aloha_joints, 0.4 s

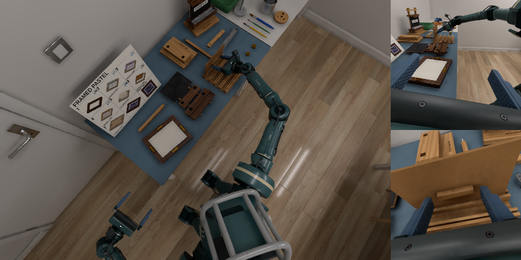R joints 74 87 -92 56 -24 29 -66, 506 -721 84, 87 -7 -48, -8 -100 -1, 74. L joints 31 49 -16 111 -46 70 -67, 399 134 225, -6 -100 -7, -98 8 -20, 110. Torso joints 254. Base. Camera 250 -77 1154, 13 -20 -97, -84 -55 0
[0.535, 0.847, -0.273, 1.932, -0.810, 1.217, -1.178, 1.00, 1.299, 1.511, -1.604, 0.980, -0.425, 0.501, -1.158, 0.67, 0.254, 0.000, 0.000, 0.000]

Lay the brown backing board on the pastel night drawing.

[0.535, 0.847, -0.273, 1.932, -0.809, 1.217, -1.178, 1.00, 1.281, 1.471, -1.602, 0.933, -0.390, 0.500, -1.188, 0.67, 0.254, 0.000, 0.000, 0.000]
